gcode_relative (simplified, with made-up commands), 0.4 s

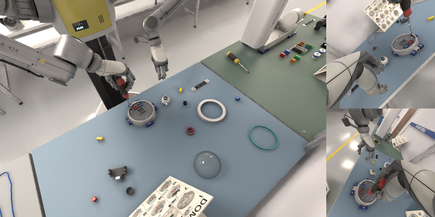R 512 -36 215, 1 0 -100, 27 96 1, 26, tips 15 28 134, 25 69 135, 7 70 135, -11 65 132. L 431 193 94, 0 0 -100, -98 20 0, 42, tips 14 -22 134, 26 -80 135, 7 -80 135, -11 -44 71. Base. Camera 1014 -154 705, -50 31 -81, 57 82 -4

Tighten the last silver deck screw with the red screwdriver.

T1 G91 G1 X1.6 Y-4.5 Z0.1 A-0.2 B-0.1 C47.0 S11.0
T2 G91 G1 X0.5 Y-1.3 Z0.0 A0.0 B0.0 C0.0 S41.8
